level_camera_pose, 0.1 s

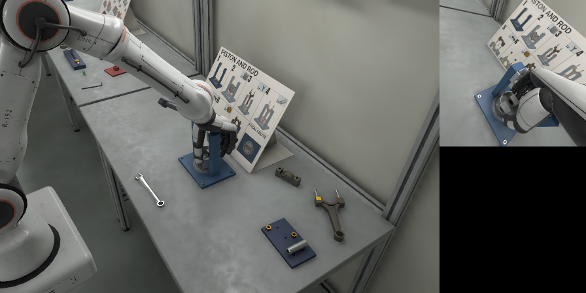R -41 714 869, -11 99 -6, 50 10 86, 55, tips 22 30 177, 30 110 178, 6 101 176, -18 101 173, -39 105 155. Base. Camera 778, 0 62 79, 100 0 0
R490678467489599494550510586055t500500500i500500500m500500500r500500500l500500500 B500500500

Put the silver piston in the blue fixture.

R490679467489599495550510586039t504527494i499474495m500497499r500501500
